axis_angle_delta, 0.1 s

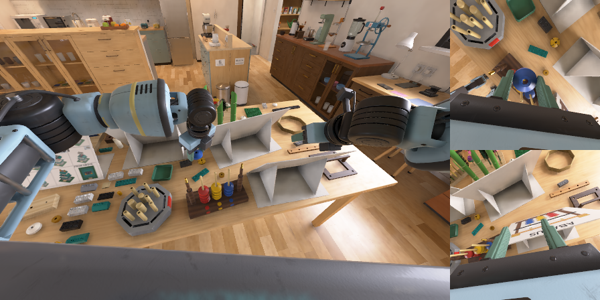R 485 -229 361, 66 10 -74, 14 -99 0, 60. L 483 127 274, 15 22 -97, 82 -58 0, 42. Base. Head 3 45. Camera 115 4 669, 70 4 -71, 5 -100 0

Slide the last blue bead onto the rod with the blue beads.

right position: 0.0 0.0 0.0
left position: -1.7 -5.2 -0.1; rotation: 0.00 0.00 -1.00 12.0; gripper: 3.2
base: 0.0 0.0 0.0
head: 0.1 -0.2
